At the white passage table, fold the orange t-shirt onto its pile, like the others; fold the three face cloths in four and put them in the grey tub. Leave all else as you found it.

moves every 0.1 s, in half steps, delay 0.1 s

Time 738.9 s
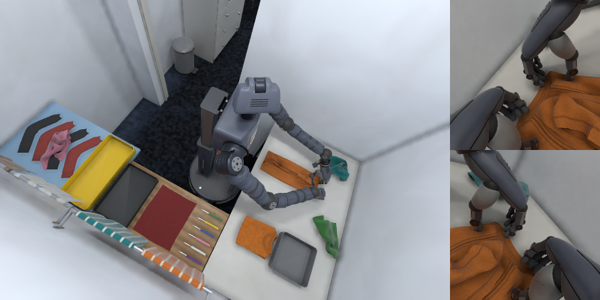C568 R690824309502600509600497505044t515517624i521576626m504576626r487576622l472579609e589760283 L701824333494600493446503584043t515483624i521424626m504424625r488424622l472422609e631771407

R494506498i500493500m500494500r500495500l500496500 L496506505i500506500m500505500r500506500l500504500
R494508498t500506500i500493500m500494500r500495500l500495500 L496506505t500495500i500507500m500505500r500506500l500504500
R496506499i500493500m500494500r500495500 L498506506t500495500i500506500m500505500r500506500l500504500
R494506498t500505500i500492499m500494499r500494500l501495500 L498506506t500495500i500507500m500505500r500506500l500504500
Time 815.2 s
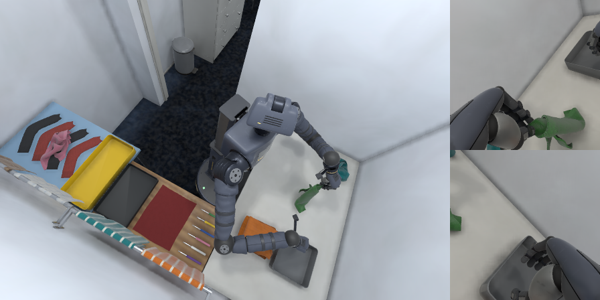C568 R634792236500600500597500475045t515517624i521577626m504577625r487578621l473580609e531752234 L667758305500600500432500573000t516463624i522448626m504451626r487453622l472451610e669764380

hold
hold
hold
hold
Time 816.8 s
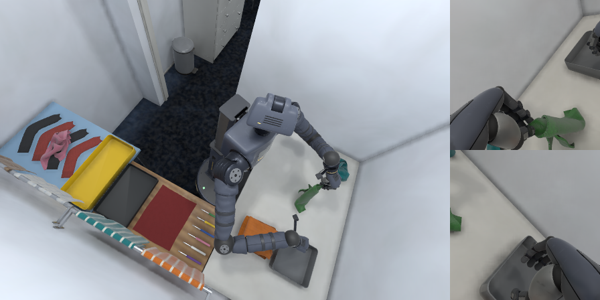C568 R634792236500600500597500475045t515517624i521577626m504577625r487578621l473580609e531752234 L667758305500600500432500573000t516463624i522448626m504451626r487453622l472451610e669764380

hold
hold
hold
hold
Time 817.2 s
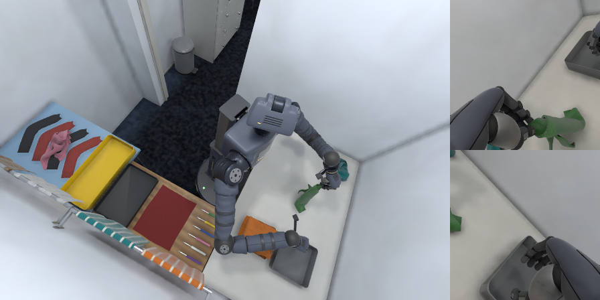C568 R634792236500600500597500475045t515517624i521577626m504577625r487578621l473580609e531752234 L667758305500600500432500573000t516463624i522448626m504451626r487453622l472451610e669764380

hold
hold
hold
hold
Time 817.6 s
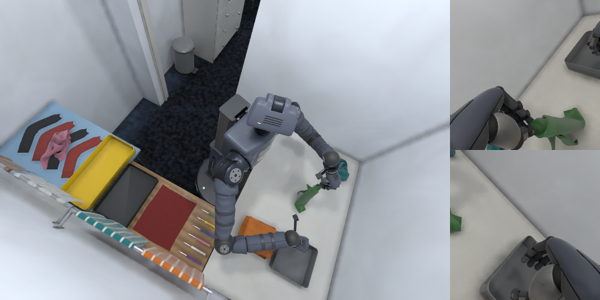C568 R634792236500600500597500475045t515517624i521577626m504577625r487578621l473580609e531752234 L667758305500600500432500573000t516463624i522448626m504451626r487453622l472451610e669764380

hold
hold
hold
hold
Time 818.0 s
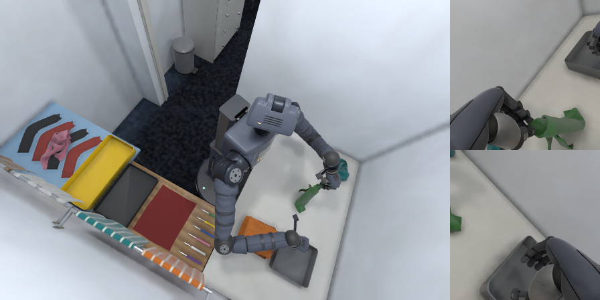C568 R634792236500600500597500475045t515517624i521577626m504577625r487578621l473580609e531752234 L667758305500600500432500573000t516463624i522448626m504451626r487453622l472451610e669764380

R500494500 L498494499
R500484500e500484500 L498484499e501482498
R500470500e500468500 L500470500e499468502
R500458500e500460500 L499458502e500458500
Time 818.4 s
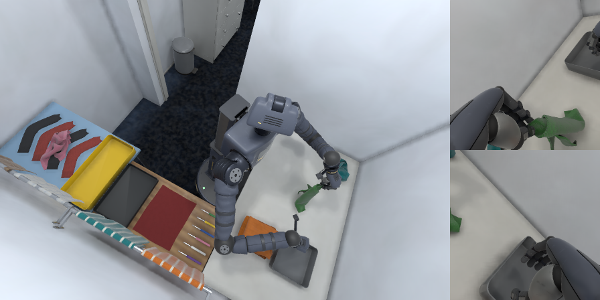C568 R634790236500600500597500475045t515517624i521577626m504577625r487578621l473580609e531750233 L667756305500600500432500573000t516463624i522448626m504451626r487453622l472451610e669763379

R499450502e501456498 L499450502e502456494
R499450502e501456498 L500450500e503456492
R500458500e500460500 L500458500e501458496
R500464500e499464502 L500464500e499462502
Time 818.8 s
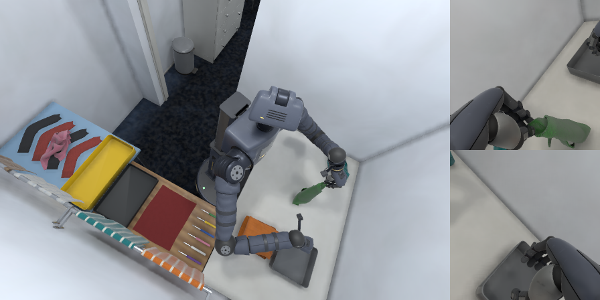C568 R634779237500600500597500475045t515517624i521577626m504577625r487578621l473580609e531741233 L667746305500600500432500573000t516463624i522448626m504451626r487453622l472451610e669753378

R500464500e499462502 L500462500e499462502
R500458500e500458500 L500458500e501458498
R500458500e500458500 L500458500e501458498
R500462500e500460500 L500462500e499460502
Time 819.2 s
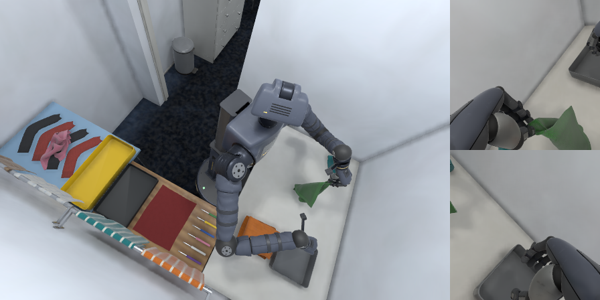C568 R634771236500600500597500475045t515517624i521577626m504577625r487578621l473580609e531732233 L667737305500600500432500573000t516463624i522448626m504451626r487453622l472451610e669744378

R500462500e500460500 L500460500e500460500
R500462500e500462500 L499460502e500460500
R500462500e499462502 L499462502e500462500
R499466502e499464502 L500466500e499464504
